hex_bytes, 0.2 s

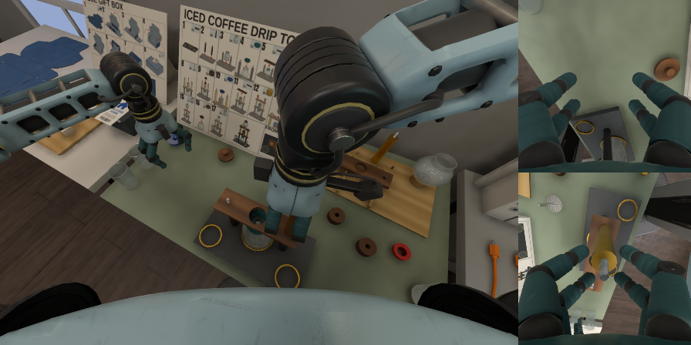R 47 316 123, 0 100 0, -24 0 -97, 33, tips 19 -25 131, 19 25 131, -19 20 130, -19 -20 130. L -239 443 342, 0 100 0, 71 0 71, 62, tips 19 39 131, 19 -39 131, -19 -39 131, -19 39 131. Base. Head 0 58. Camera 1334, 0 85 53, 100 0 0

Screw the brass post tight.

821866800804805245B818008008008008008008008188028007EF802800800800800800800712800800800800800800800800800800800800800800800800800
